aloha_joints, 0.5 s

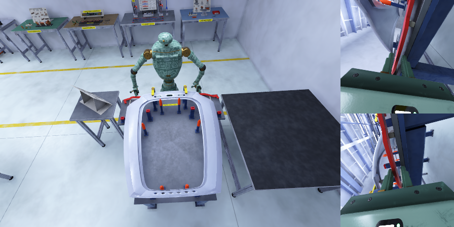R joints 16 51 -105 48 -52 -113 -50, 292 -481 11, 99 16 0, 1 -2 -100, 22. L joints 22 51 -109 71 -29 -119 113, 302 440 19, 99 16 1, 1 1 -100, 22. Torso joints 354. Base. Camera 1734 15 1481, -60 -1 -80, 4 100 -4
[0.379, 0.887, -1.908, 1.231, -0.507, -2.082, 1.976, 0.20, 0.279, 0.885, -1.839, 0.831, -0.915, -1.969, -0.880, 0.20, 0.354, 0.000, 0.000, 0.000]

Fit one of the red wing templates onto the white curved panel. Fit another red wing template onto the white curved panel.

[0.420, 0.886, -1.918, 1.222, -0.519, -2.027, 1.949, 0.00, 0.318, 0.874, -1.850, 0.821, -0.930, -1.921, -0.897, 0.00, 0.354, 0.000, 0.000, 0.000]
